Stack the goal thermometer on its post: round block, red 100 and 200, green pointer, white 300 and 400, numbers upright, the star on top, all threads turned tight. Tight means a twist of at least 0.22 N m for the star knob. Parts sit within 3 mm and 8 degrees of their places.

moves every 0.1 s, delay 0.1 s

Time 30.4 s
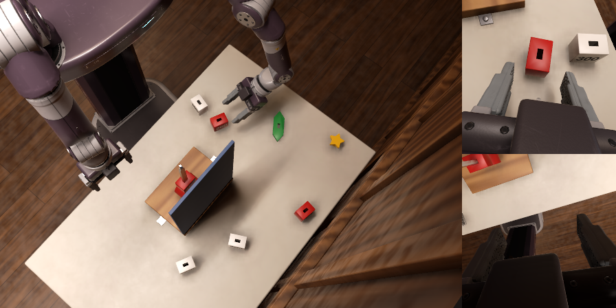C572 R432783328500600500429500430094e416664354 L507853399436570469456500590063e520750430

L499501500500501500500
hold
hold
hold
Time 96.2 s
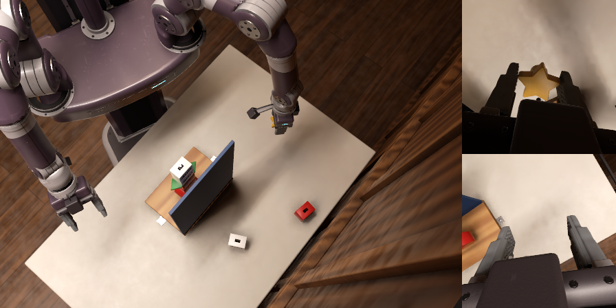C572 R415805302523588458413500452071e396691353 L537825380501600500515500401052e517703394

L447482498500496501500
L448481495501495501500e461478500
L450479490500495501500
L450478486500495501500
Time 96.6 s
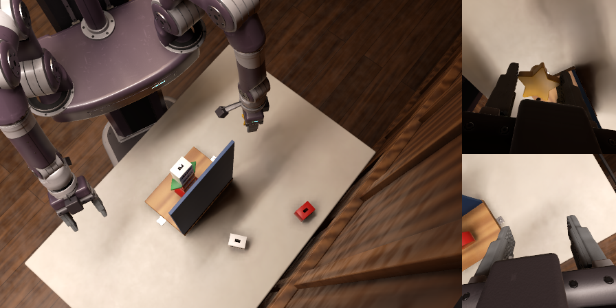C572 R415805302523588458412500452071e396691353 L516817377501600500521500402052e501694393

L453477481500495501500
L456476476500495501500
L459475471500495501500
L462475467500495502500
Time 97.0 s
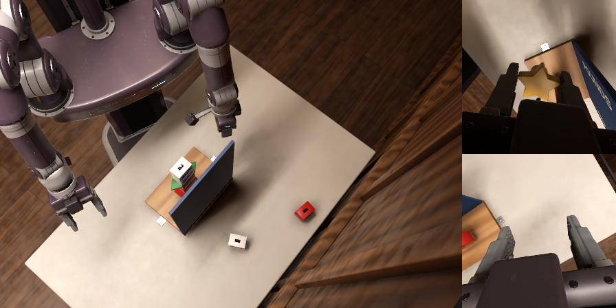C572 R415805302523588458413500452071e396691353 L498806368502600500528500404052e486686393

L466475463500495502500
L468474461500496501500
L469474460500496501500
L470475460499495501500
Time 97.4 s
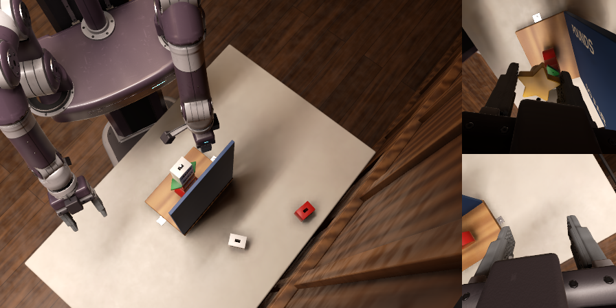C572 R415805302523588458413500452071e396691353 L484795352501600501534500406052e478682392

L472477462499495501500
L476481467500496501500
L482492475
L488503484500499500500
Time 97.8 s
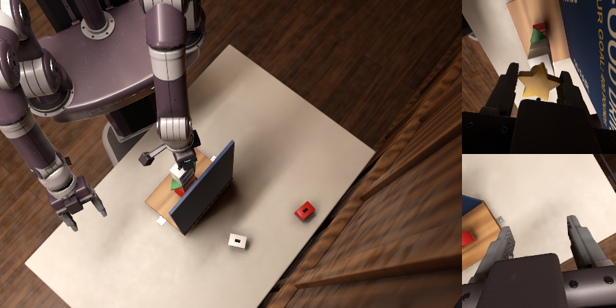C572 R415805302523588458413500452071e396691353 L475787339500600501539501408052e474683387

L494509492499499500500
L498509497
L500506500
hold
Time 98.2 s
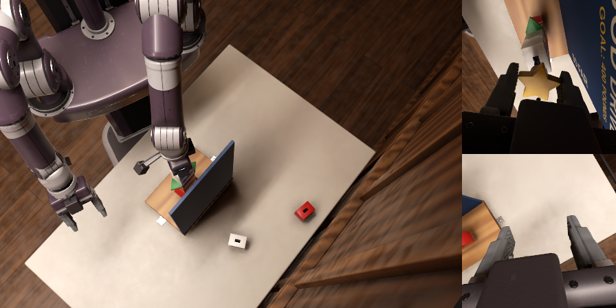C572 R415805302523588458413500451071e396691353 L473790337500600500540500408052e473684385

hold
L500506502
L499511504500501500500
L499512503
L500509502
